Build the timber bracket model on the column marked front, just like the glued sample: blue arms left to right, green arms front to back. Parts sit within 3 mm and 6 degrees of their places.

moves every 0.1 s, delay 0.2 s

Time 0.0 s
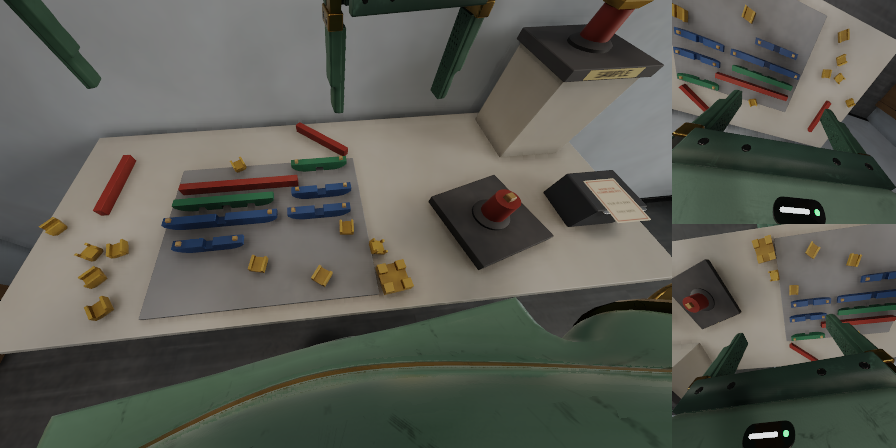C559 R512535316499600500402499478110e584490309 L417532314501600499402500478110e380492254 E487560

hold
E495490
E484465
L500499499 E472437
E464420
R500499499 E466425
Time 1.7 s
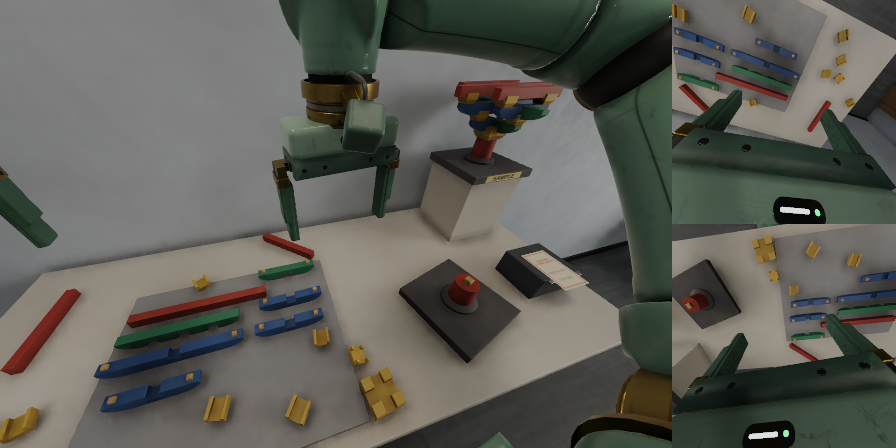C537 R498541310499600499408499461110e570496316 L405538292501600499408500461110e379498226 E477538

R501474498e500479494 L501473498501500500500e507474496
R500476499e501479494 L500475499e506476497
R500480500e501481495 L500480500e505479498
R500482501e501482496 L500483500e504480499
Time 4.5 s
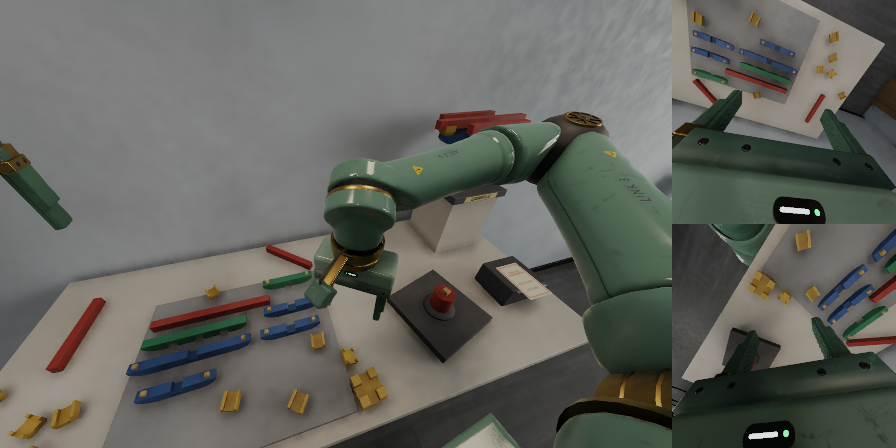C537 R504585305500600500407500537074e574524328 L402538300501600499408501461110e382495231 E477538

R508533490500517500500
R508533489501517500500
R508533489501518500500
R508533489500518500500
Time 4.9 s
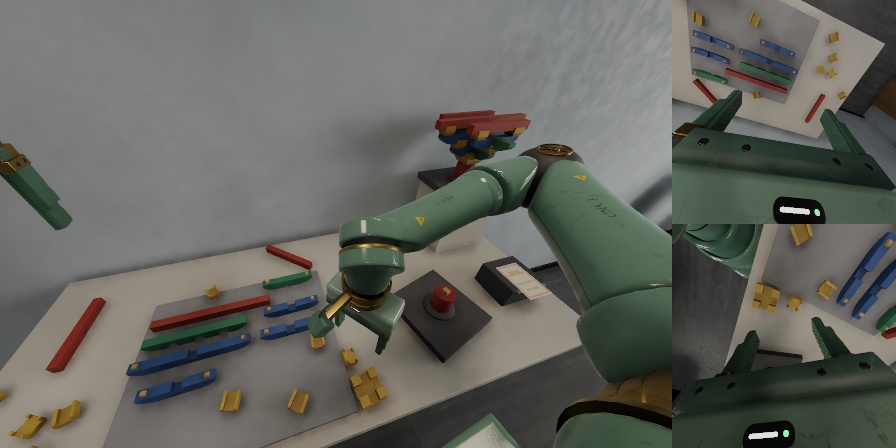C537 R508601301499600500420500561074e575534328 L402538300501600499408500461110e382495231 E477538

R508533490500518500500
R508532490500517500500
R508531490500516500500
R507528491500515501500
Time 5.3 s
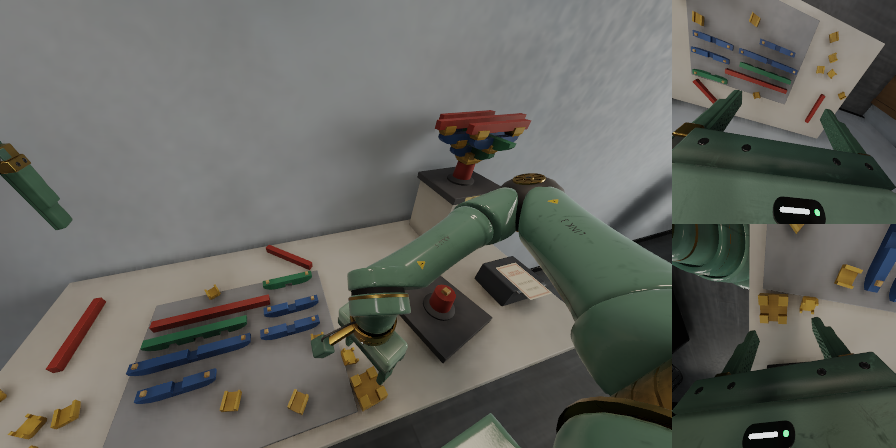C537 R511616296500600500440500580074e575546328 L402538300501600499408500461110e382495231 E477538

R505521493500511501500
R504514495500506500500
R502507497
R501502499
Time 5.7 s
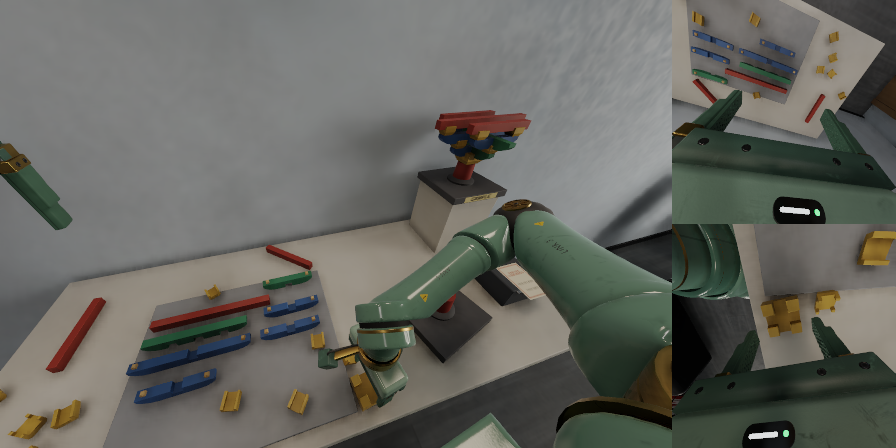C537 R514628292499600500459500591074e577556326 L402538300501600499408500461110e382495231 E477538

hold
hold
hold
R499507501
R499515502501501500500
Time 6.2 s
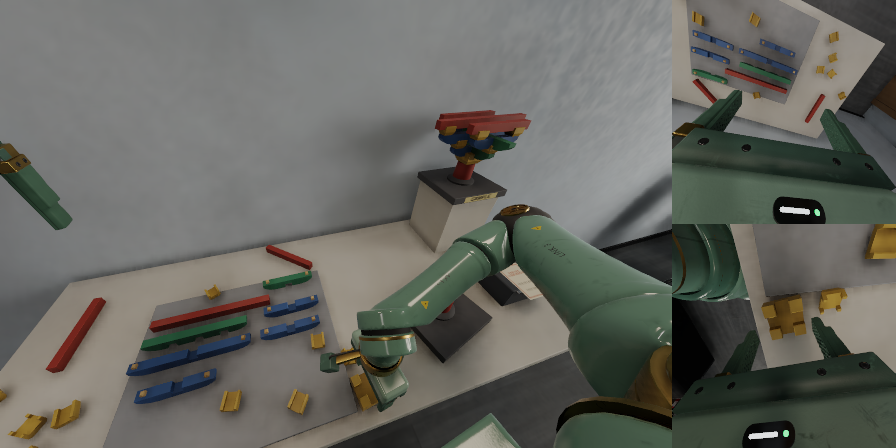C537 R515630292500600500461500592074e577557325 L402538300501600499408500461110e382495231 E477538

R500522501
R501525501
R500520500
R500512500
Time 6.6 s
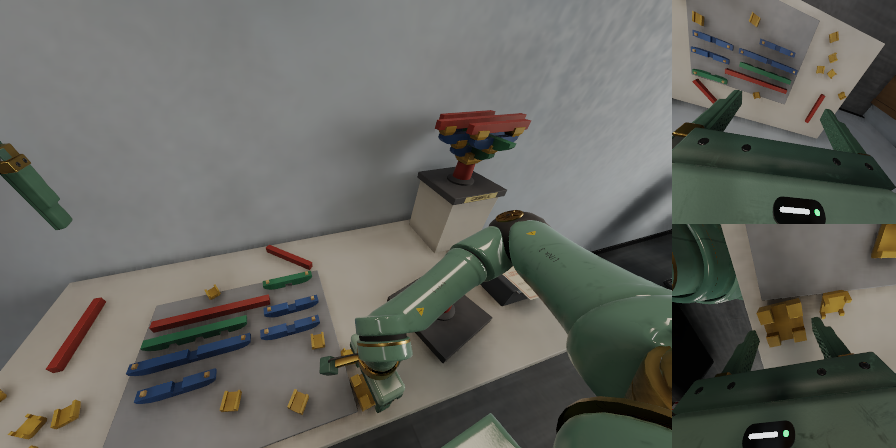C537 R515636292500600501462499592074e577560324 L402538300501600499408500461110e382495231 E477538

R500506500
hold
hold
R500499499500500500460
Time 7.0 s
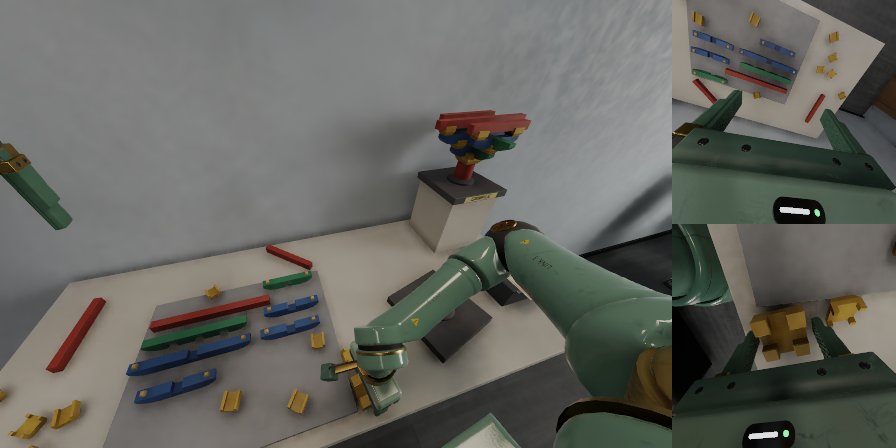C537 R515643293500600501461499592074e576564323 L402538300501600499408500461110e382495231 E477538

R500499499500500500460
R500499500500500500460
R501500500500500500490
R501498500500500500490
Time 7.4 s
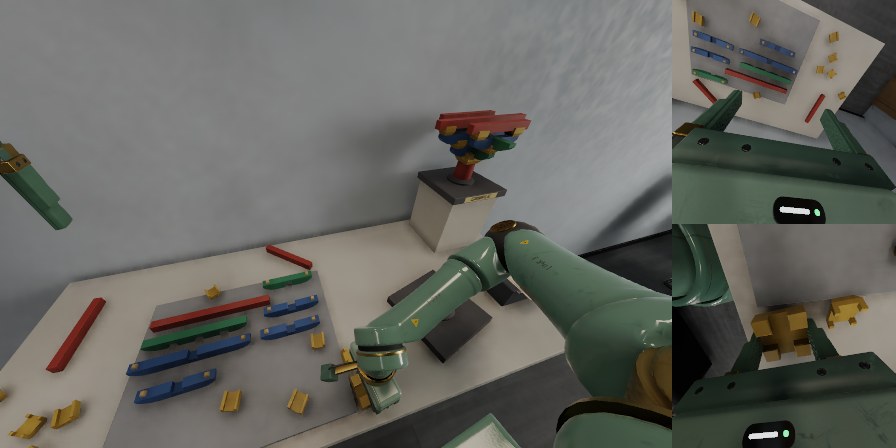C537 R515643292500600501461499592057e576564323 L402538300501600499408500461110e382495231 E477538

R500493499500500500490
R500485500
R500474499
R500466499
